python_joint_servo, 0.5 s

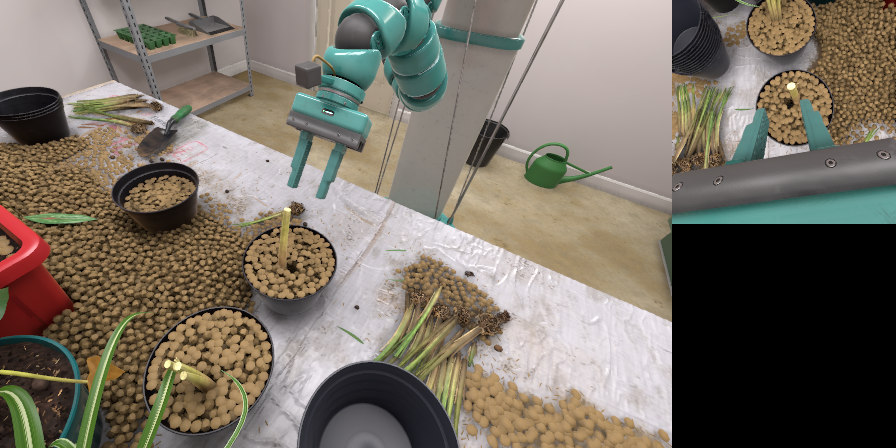R joints 22 15 -28 25 -51 -35 -22, 771 -244 246, 60 -10 -79, -11 -99 4, 37. Torso joints 616. Camera 1115 -118 546, -68 -15 -72, -30 95 9
arm.servo_j([0.387, 0.262, -0.496, 0.441, -0.888, -0.610, -0.378])
arm.gripper.move(0.037)
torso.move(0.616)

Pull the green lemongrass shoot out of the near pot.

arm.servo_j([0.390, 0.256, -0.496, 0.446, -0.917, -0.607, -0.396])
torso.move(0.615)
